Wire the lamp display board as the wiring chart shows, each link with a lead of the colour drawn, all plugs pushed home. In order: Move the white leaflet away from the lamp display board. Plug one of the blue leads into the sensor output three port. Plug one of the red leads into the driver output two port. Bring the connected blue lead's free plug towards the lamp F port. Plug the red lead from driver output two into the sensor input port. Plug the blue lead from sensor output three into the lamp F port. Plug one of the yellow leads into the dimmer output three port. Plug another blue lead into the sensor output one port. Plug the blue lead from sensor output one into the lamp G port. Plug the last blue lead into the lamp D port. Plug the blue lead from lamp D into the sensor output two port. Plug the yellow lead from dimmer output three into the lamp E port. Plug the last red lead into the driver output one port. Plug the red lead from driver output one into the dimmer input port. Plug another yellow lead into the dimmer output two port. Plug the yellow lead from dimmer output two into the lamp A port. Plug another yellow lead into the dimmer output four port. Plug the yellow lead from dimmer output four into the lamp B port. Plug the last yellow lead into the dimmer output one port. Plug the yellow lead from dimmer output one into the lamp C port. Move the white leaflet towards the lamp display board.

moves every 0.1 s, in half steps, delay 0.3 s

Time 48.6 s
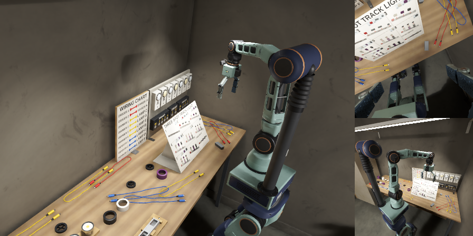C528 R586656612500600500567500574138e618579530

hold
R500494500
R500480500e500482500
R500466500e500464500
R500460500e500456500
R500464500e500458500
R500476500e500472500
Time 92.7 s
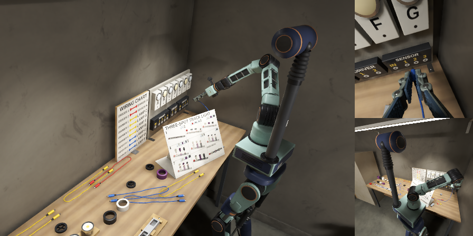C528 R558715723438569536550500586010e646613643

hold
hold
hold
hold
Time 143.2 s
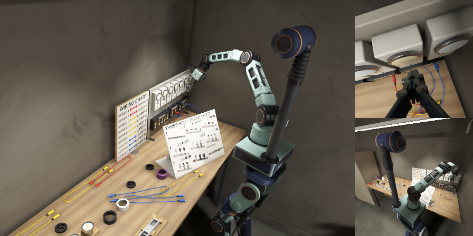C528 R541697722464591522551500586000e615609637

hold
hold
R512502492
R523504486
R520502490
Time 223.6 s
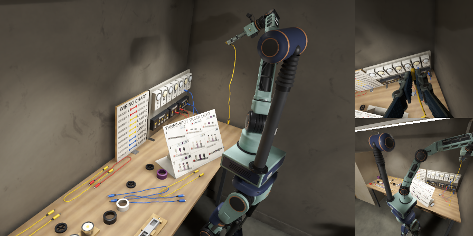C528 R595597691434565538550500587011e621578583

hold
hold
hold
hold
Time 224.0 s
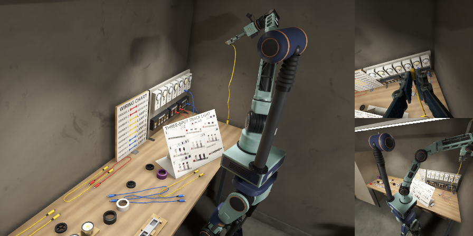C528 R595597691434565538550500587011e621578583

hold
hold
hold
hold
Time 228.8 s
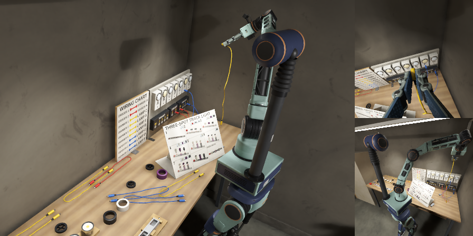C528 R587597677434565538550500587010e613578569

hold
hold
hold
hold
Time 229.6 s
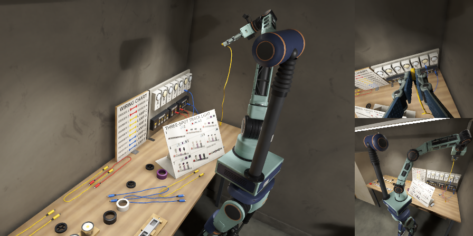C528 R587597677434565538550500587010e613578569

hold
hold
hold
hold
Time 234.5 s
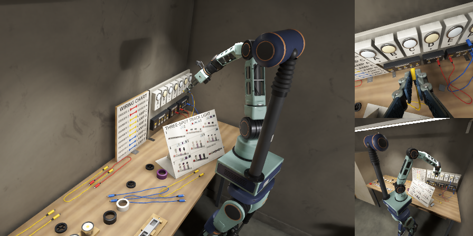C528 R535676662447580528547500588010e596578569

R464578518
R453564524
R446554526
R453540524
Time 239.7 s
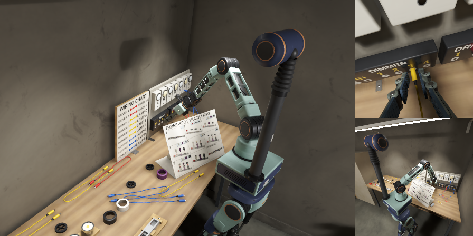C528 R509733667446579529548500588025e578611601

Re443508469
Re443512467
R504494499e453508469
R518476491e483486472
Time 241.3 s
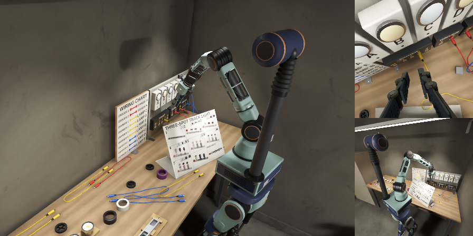C528 R517693649470592523566502575025e557590558

R504460393492548488500e506486405
R503484387495550495500e510488402
R503496387498552498500e515494401
R503500389498552498500e515500401
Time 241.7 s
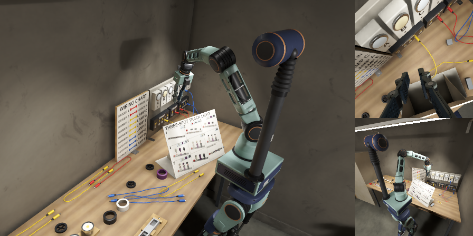C528 R518675627489598518588501548025e557585535

R503500387498552498500e511510400
R503500387498552498500e507520400
R504502385498552498500e505530397
R504502385500552498500
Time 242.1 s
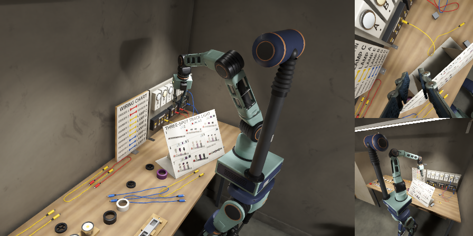C528 R518674606496598520599501517025e560583518

R503502387500552498500
R504500385498552498500
R505500389498552498500
R503502387498552498500
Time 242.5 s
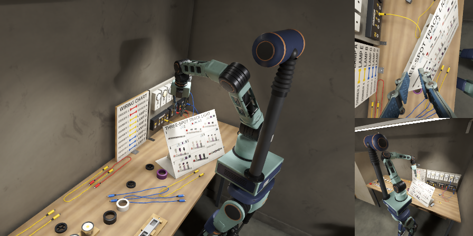C528 R519674578504598520596501473025e564591491

R502504384498552498500
R504510385500552498500
R503524387501552494500e506580428
R503552397504548489500e478624424
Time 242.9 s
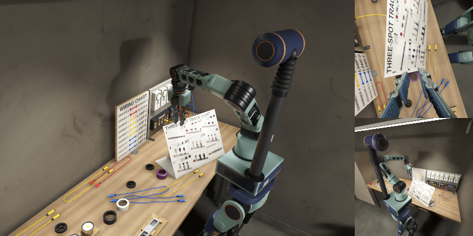C528 R520675553512598516580501439025e568602474

R502582413507540483500e462654432
R503606433508532479500e467628457
R503618450508524477500e477590479
R504620458508520477500e478582490
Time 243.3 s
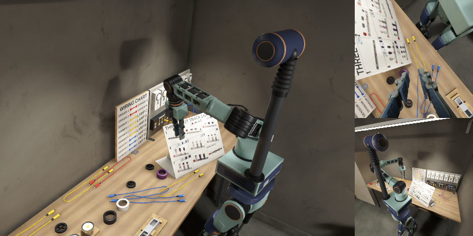C528 R520682533521597515557500418025e567617462

R504622458511520476500e476562499
R504618460510518478500e475552505
R504614460508518479500
R503606464508518481500e469548514
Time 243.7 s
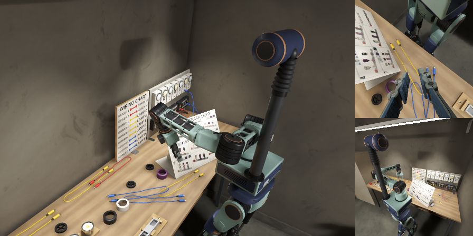C528 R521711521543589517539498408025e560644455

R502588470507514485500e472528517
R503566476504510491500e481524513
R501544484503508494500e488524508
R500522492
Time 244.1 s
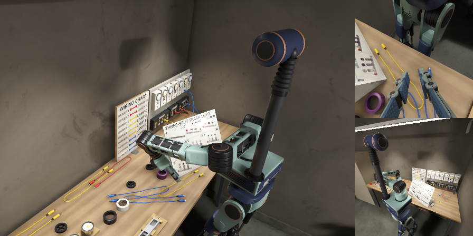C528 R521731514557581516528499404025e556653457

R500506498
hold
hold
hold
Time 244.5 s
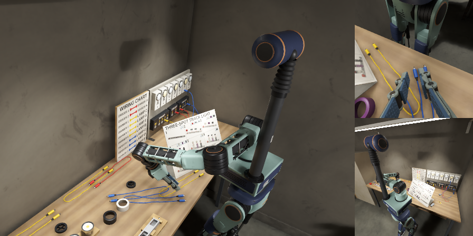C528 R521739511561578516524501403025e552658459

Re490468508
Re480434521
Re476422530
Re477426534
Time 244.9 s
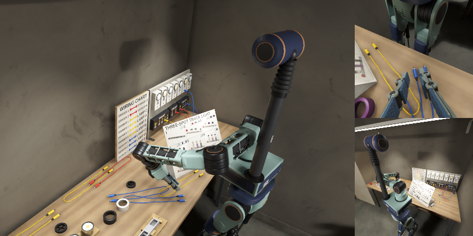C528 R522739511561578515524500403025e552655459

R498498498500500500500e479434537
Re478438541
Re477440546
Re479446547
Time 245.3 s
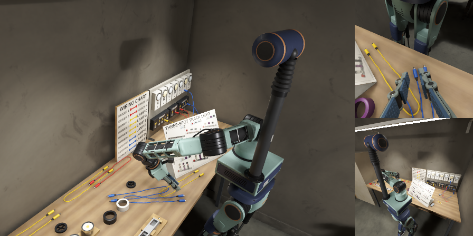C528 R522739511561578515524500403025e548643465

hold
hold
hold
R509520506500498500500
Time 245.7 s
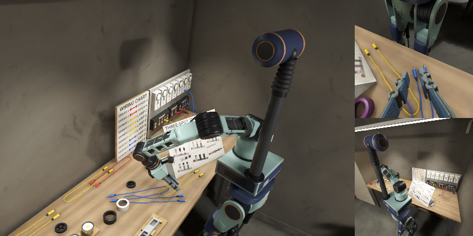C528 R521739511561578515524500403025e543630475

R517542509
R520556510498498500500
R519556510498498500500
R513546507500498500500
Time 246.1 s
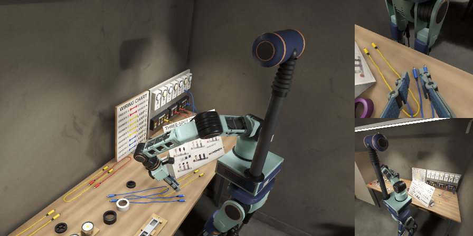C528 R523742511561578516525500403025e543630475

R508534501
R504522501
R500514500
R500508500
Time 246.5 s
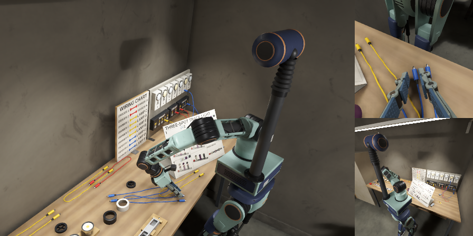C528 R526754513561577516526500403025e540638474

R500508500500500502476
hold
hold
hold
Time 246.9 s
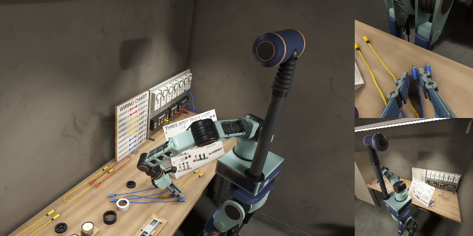C528 R526755513561577516526500403024e540639474

hold
hold
hold
hold
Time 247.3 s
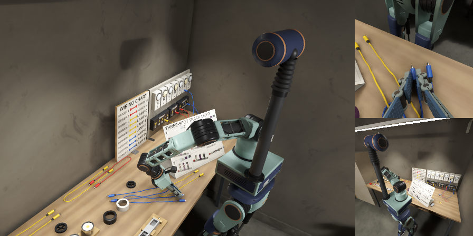C528 R526755513561578517526500403011e540639474

Re491490515
Re479474537
Re474466550
Re473468554
Re472470560
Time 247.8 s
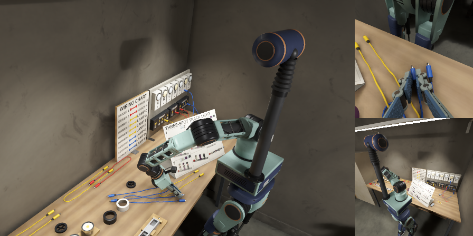C528 R526755513561578517526501403010e538636478

Re472472564
R501504496e477478559
R501496496e489484535
R499486496498500500500e502484509
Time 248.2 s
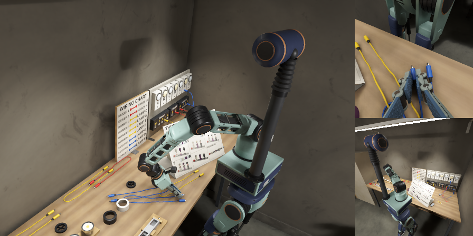C528 R526755513561577517526501404010e533629489

R496476499498496500500e509482496
R493470503498492502500e511478498
R489466504500488502500
R487462504500484502500
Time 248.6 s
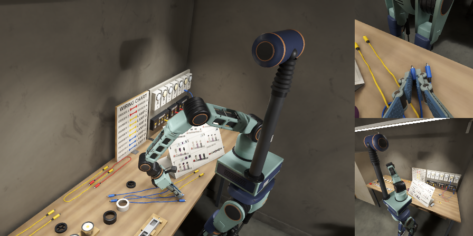C528 R526753513561578516527500404010e533625493

R483456503498482502500
R481452504496478501500
R477448506495474503500
R473442505497472506500
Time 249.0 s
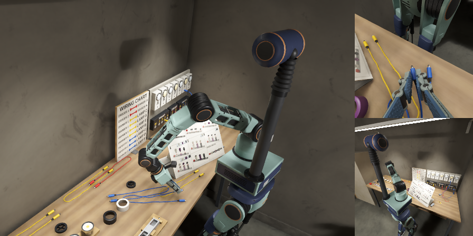C528 R524745514557579521536499407010e536618492

R468436506497468506500
R466432508495462503500
R464426507495460503500
R460420507495456505500
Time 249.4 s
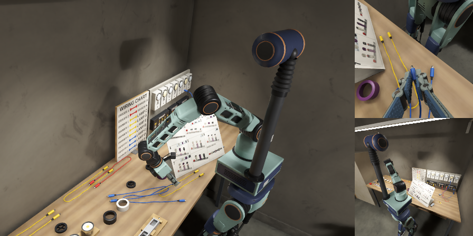C528 R519735515551581528551497414010e541612492

R458422508497454506500
R453422509499450506500
R453422509499450506500
R455422510501452504500
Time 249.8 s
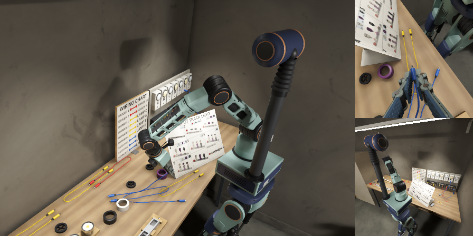C528 R511719516538584538575497433010e550601494

R453420509503450505500
R454420507505450505500
R454418507507450505500
R456418508509452504500
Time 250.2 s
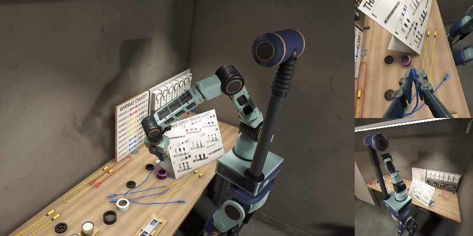C528 R501701518518586548594500466010e559591497

R453414509511452504500
R451410509513450505500
R456410508513452505500
R456408506513456507500
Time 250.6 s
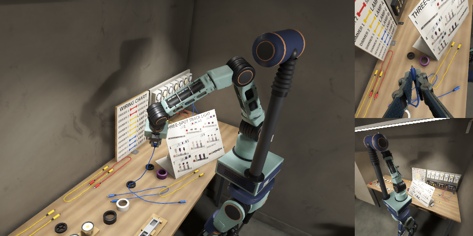C528 R490681520493583555600504507010e571581504

R458408506513458507500e534476545
R460408507513460505500e528478554
R462410509511464504500e525484550
R462406507511466504500e526486544
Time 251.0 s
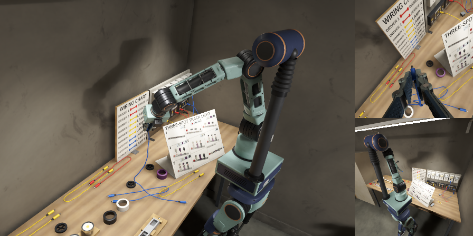C528 R480661522470577556591505542010e580576512

R464404505509468506500e526488535
R469408504507472505500e523490529
R469410504507474503500e518494524
R468410508507476503500e513496517
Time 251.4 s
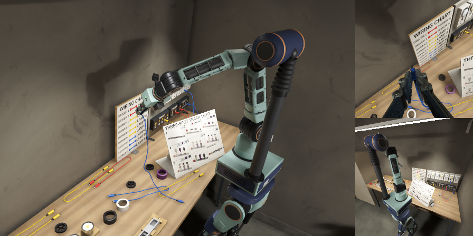C528 R473643524455572553578503563010e583573519

R467416514506480503500
R466418520504482503500
R467428522502486502500
R469436523502490502500
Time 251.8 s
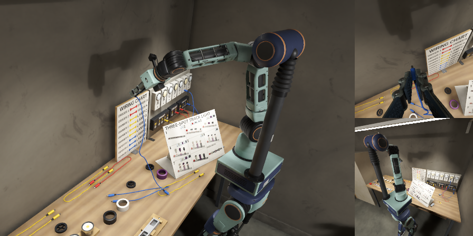C528 R465621525442568546562501578010e588572525

R472444521502492502500
R474450521502494502500
R476456520500494502500
R478460520500494500500
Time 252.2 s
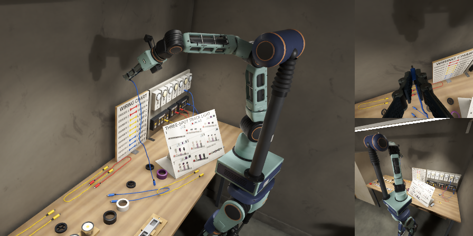C528 R459607530438567541555500583010e586572526

R478468520
R480472521502498502500
R480480521502498502500
R484486519
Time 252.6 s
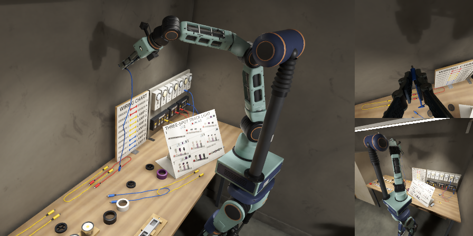C528 R453596535436566538551500586010e580574526

R486492518500498500500
R489496514
R495498507
hold
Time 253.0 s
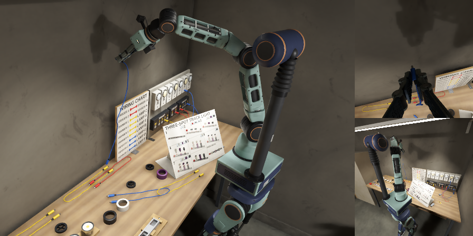C528 R449592539435566538550500587010e576575527

hold
R500500500
hold
hold
